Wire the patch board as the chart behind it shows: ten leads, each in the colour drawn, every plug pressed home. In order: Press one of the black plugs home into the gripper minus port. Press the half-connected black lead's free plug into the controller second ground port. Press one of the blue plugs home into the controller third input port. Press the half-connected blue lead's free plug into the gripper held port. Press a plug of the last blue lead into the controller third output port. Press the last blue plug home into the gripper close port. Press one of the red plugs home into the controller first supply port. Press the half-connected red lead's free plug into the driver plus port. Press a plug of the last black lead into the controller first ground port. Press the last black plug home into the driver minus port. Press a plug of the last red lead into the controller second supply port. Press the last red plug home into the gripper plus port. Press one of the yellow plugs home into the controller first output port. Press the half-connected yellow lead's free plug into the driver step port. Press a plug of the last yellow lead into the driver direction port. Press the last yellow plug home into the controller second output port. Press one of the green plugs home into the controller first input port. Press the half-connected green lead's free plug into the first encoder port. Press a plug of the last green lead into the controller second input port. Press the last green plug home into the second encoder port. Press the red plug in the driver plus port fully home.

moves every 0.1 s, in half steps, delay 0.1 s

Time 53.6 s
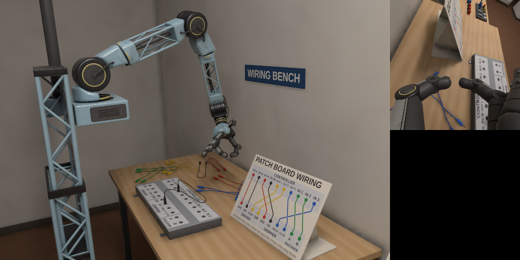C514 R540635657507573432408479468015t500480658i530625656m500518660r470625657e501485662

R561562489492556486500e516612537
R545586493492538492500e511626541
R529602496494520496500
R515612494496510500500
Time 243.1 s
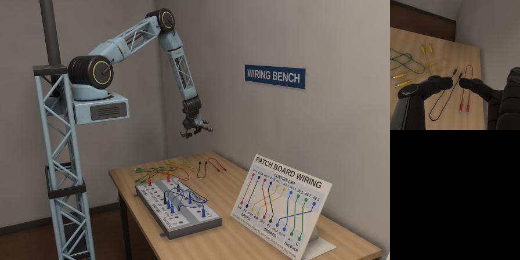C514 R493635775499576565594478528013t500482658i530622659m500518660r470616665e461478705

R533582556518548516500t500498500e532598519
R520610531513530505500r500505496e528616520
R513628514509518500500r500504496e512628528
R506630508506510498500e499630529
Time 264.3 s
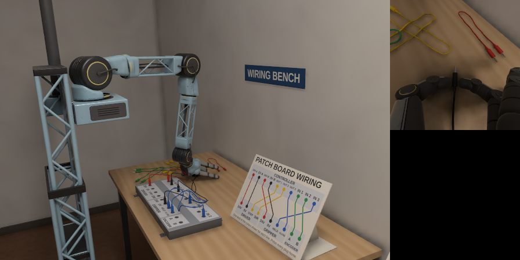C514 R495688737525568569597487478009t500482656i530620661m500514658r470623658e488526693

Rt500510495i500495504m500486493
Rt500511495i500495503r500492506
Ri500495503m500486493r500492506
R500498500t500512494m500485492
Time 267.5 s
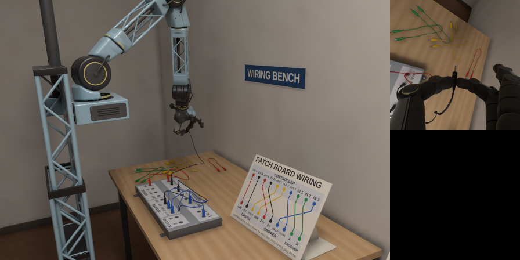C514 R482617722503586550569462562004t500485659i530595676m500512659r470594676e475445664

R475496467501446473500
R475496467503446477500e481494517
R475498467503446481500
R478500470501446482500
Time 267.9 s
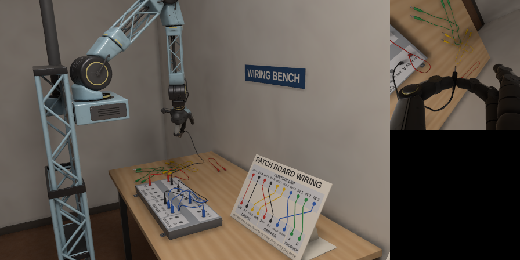C514 R476616715500586551530451582004t500485659i530595676m500512659r470594676e469443669

R482502469497446484500
R482500473492446486500
R484502479489444485500
R486504482488442483500
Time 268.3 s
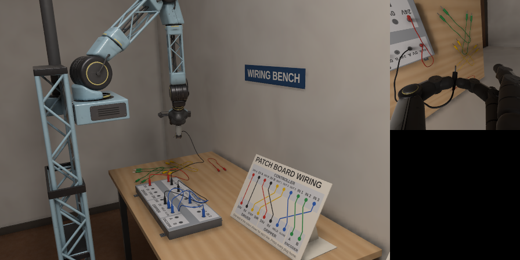C514 R472616709490587548489451587004t500485659i530595676m500512659r470594676e468442668

R487504484491442480500e475492517
R487504486495440478500
R487506486499440478500e473500529
R492508482508442479500e464508548
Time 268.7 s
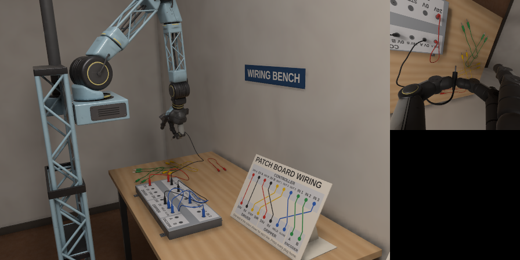C514 R468617705485592537446461575004t500485659i530595676m500512659r470594676e464440671

R491510475515446480500e458518564
R492510471521452482500e471530563
R491510465526458484500e492542556
R491514458529462487500e510560552
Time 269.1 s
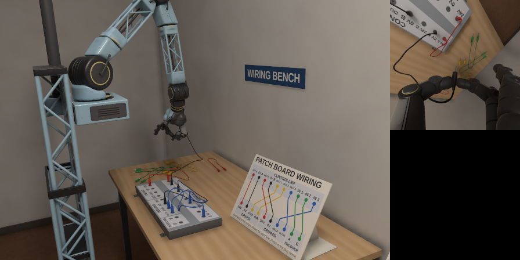C514 R466619701483590539417466543004t500485659i530595676m500512659r470594676e457444682

R480526450532468488500e538582542
R472536445536474489500e575600522
R467540440538476488500
R467548444534480488500
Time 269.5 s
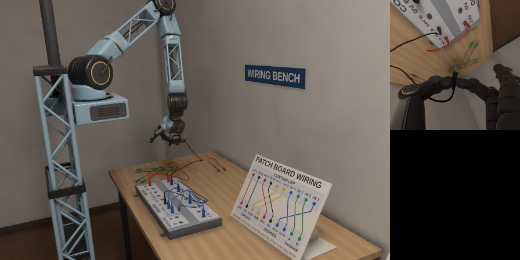C514 R462624691480581555406468513004t500485659i530595676m500512659r470594676e465459691

R460560458523488488500
R457570471517492488500e573624492
R456574473514494487500e584618463
R458576473513494485500e595614433
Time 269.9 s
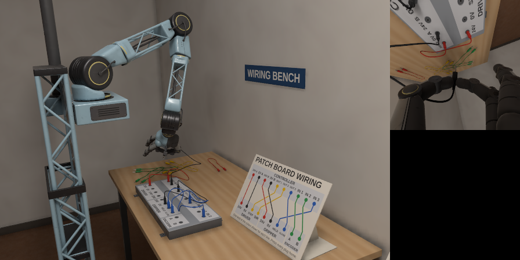C514 R454636683480572566403476497004t500485659i530595676m500512659r470594676e482484690

R454576474511496484500e592614416
R449576478510496483500e585620409
R446574482507496482500e569624409
R448572481507496482500
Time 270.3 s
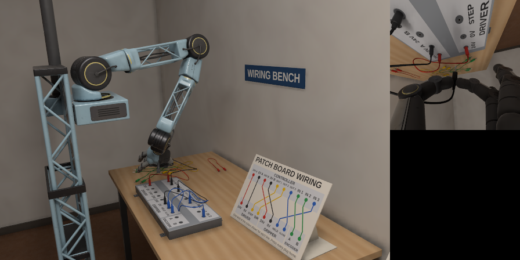C514 R443654678487568572401490492004t500485659i530595676m500512659r470594676e504517669

R461558484506498484500e537610425
R478540494e528564438
R497522497
hold
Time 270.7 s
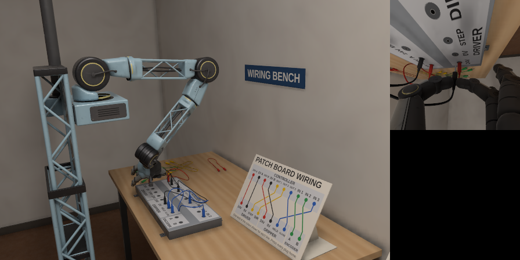C514 R437665675493566574400500491004t500485659i530595676m500512659r470594676e509533659

Rt500516490i500498500m500478486r500499501
Rt500513492i500496502m500482490r500495502
Rt500510494i500496501m500487493r500496502
Ri500499500r500499501
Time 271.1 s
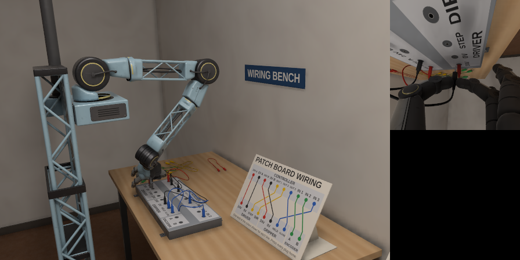C514 R437665676493567574400499491004t500485659i530593677m500512660r470593677e509533659

R500500500i500501499r500502499
hold
hold
R500502500497500499500i500502499r500502499
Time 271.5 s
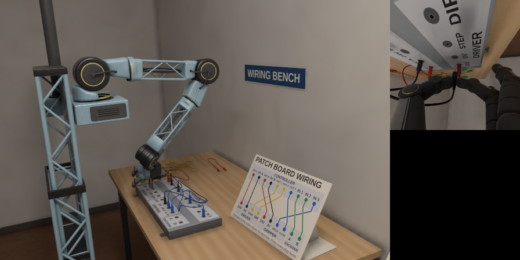C514 R437665675492567574400499491004t500485659i530592677m500512660r470592677e509533659

R501506497495500498500
R500508496494500496500
R502508495494500496500
R501508497497500497500
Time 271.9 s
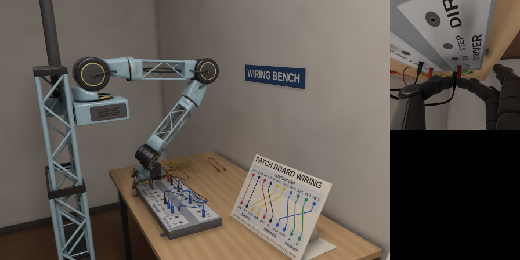C514 R437667675494569572400501491004t500485659i530594676m500512660r470594676e508532661

R501510497497500497500
R499510498
R500510500
R500510500
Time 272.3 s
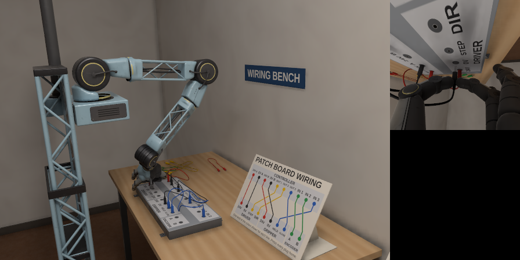C514 R437669674495571571400502490004t500485659i530594676m500512660r470594676e508533662

R499510498
R499510498
R500510500
R500508500
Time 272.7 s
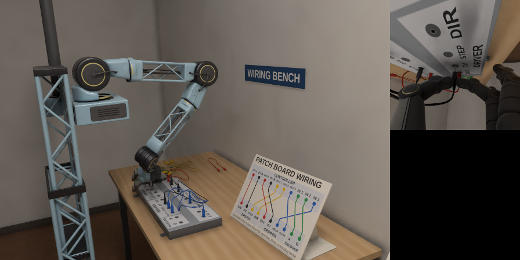C514 R437671674495571571400502491004t500485659i530594676m500512660r470594676e508536662

hold
R500502500t500510494m500485492
Rt500512493i500501500m500482490
Rt500514491m500480488
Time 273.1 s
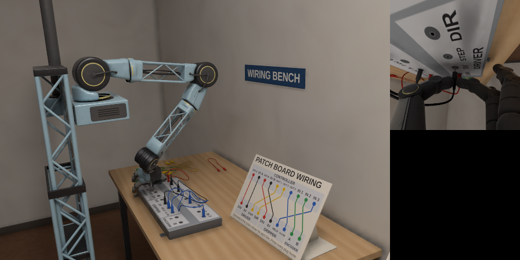C514 R437672674495571571400502491004t500485659i530594676m500512660r470594676e508536662

R500502500t500517489m500475484
R500506500t500519487m500473481
R500508500t500520487m500472480
R500510500m500471480
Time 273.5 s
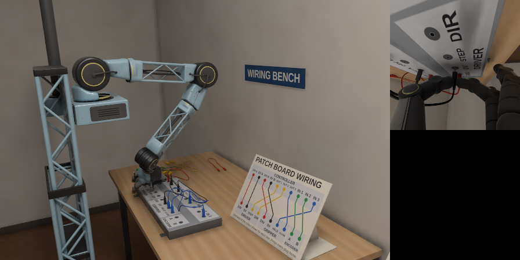C514 R437672674495571571400502491004t500485659i530595676m500512660r470594676e507537662

R500508500t500518487i500502499m500473481r500503499
Rt500510493i500513494m500484490r500513494
R498500501t500499497i500523487m500499497r500520488
R499500503t500495499i500526482m500506500r500525484
